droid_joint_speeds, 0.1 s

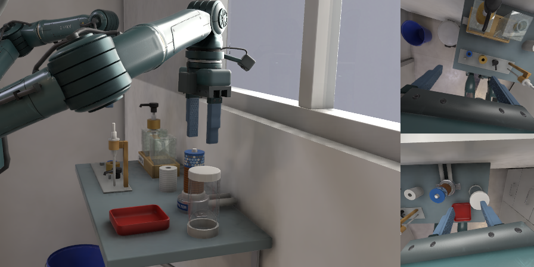R joints 118 34 -96 75 -69 106 -148, 510 -208 180, -1 0 -100, 19 -98 0, 60. L joints 145 50 -121 101 -55 98 -136, 405 259 189, 0 0 -100, 0 -100 0, 110. Torso joints 252. Base. Camera 214 -974 338, 35 92 -19, 94 -35 2

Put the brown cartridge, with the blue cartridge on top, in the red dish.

[-0.07, -0.62, 0.05, -0.46, 0.03, -0.01, -0.19, 0.46, 0.00, -0.01, 0.00, -0.01, 0.00, 0.00, 0.00, 0.00, -0.002, 0.000, 0.000, 0.00]
